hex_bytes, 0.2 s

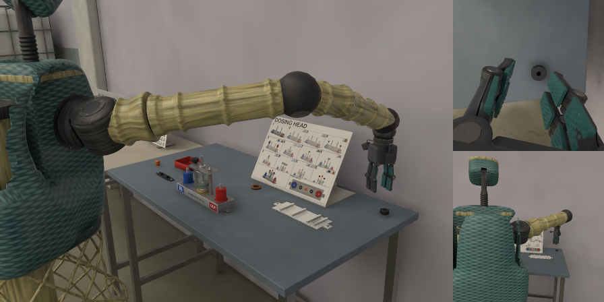R 516 554 1302, -1 100 0, 98 2 21, 46. Base. Camera 668, -1 30 95, 100 4 0

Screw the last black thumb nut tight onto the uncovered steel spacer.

77E8E99857F480074395C800800800
